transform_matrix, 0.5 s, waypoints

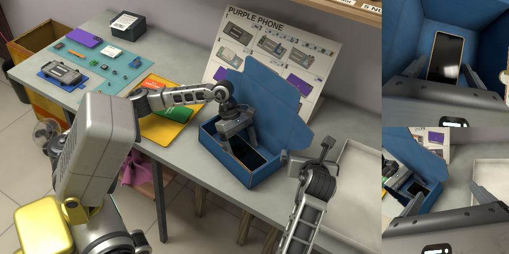R 614 -159 167, 54 62 -56, 75 -66 0, 110. L 564 40 19, 8 -57 -82, -99 -14 0, 90. Base. Camera 25 -558 973, 34 59 -73, 87 -49 1
right matrix: 0.366 0.755 0.545 0.614 0.423 -0.656 0.625 -0.159 0.829 0.002 -0.559 0.167; gripper: 0.110
left matrix: 0.111 -0.991 0.082 0.564 -0.812 -0.137 -0.567 0.040 0.573 -0.004 -0.820 0.019; gripper: 0.090
base: 0.000 0.000 0.000

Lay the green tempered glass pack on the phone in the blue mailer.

left matrix: 0.118 -0.989 0.086 0.558 -0.811 -0.146 -0.567 0.045 0.573 -0.003 -0.819 0.103
